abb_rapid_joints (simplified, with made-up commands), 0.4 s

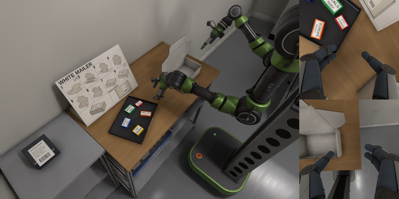R joints 5 -3 124 44 -100 92, 491 -174 198, 37 2 -93, 3 -100 -1, 75, tips 0 -47 146, 12 46 147, -12 46 147. L joints 13 -8 108 32 -57 110, 530 292 91, 36 20 -91, 73 -67 14, 62, tips 0 40 146, 12 -39 146, -12 -39 147. Torso joints 751. Base. Camera 93 851 929, 40 -46 -79, -75 -66 1
T_ROB_R: MoveAbsJ [4.9,-3.3,123.5,43.5,-100.1,91.6], v10, fine, tool0;
T_ROB_R: g_MoveTo 75.4;
T_ROB_R: Set_thumb [0.0,-46.6,145.6];
T_ROB_R: Set_index [11.5,45.9,146.7];
T_ROB_R: Set_middle [-11.5,46.0,146.7];
T_ROB_L: MoveAbsJ [13.2,-8.4,108.0,31.8,-56.7,110.1], v10, fine, tool0;
T_ROB_L: g_MoveTo 62.3;
T_ROB_L: Set_thumb [0.0,40.2,145.7];
T_ROB_L: Set_index [11.5,-39.1,146.3];
T_ROB_L: Set_middle [-11.5,-39.3,146.6];
Set_torso [750.5];
Set_base [0.0,0.0,0.0];

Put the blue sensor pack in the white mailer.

T_ROB_R: MoveAbsJ [4.9,-3.4,123.5,43.6,-100.0,91.6], v10, fine, tool0;
T_ROB_R: g_MoveTo 76.1;
T_ROB_R: Set_thumb [0.0,-46.7,145.5];
T_ROB_R: Set_index [11.5,46.4,146.5];
T_ROB_R: Set_middle [-11.5,46.4,146.7];
T_ROB_L: MoveAbsJ [20.1,-2.9,102.9,23.3,-55.2,128.0], v200, fine, tool0;
T_ROB_L: g_MoveTo 62.7;
T_ROB_L: Set_thumb [0.0,40.5,145.7];
T_ROB_L: Set_index [11.5,-40.1,146.2];
T_ROB_L: Set_middle [-11.5,-39.1,146.5];
